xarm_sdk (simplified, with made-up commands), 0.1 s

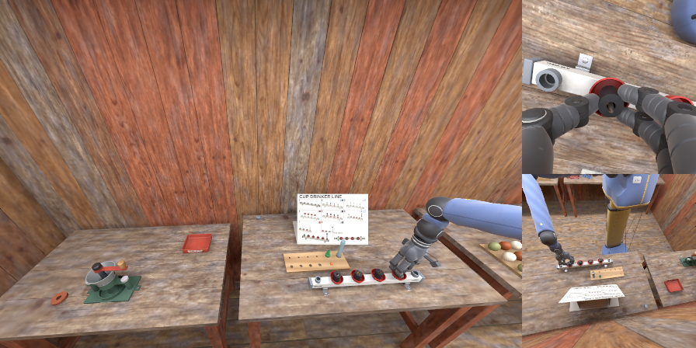R 462 -772 97, -2 6 -100, -5 100 6, 19, tips 0 -22 176, 15 20 178, -15 20 178. Base. Camera 142 -33 886, 85 -20 -49, -23 -97 -1
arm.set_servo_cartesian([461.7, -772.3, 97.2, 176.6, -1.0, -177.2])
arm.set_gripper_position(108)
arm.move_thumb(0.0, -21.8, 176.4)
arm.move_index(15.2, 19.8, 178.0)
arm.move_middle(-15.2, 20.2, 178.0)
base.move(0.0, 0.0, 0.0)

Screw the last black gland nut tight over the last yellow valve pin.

arm.set_servo_cartesian([460.7, -771.8, 97.5, 176.7, -0.6, -201.3])
arm.set_gripper_position(25)
arm.move_thumb(0.0, -8.1, 171.1)
arm.move_index(15.2, 11.0, 174.2)
arm.move_middle(-15.2, 8.5, 173.7)
base.move(0.0, -0.1, 0.0)
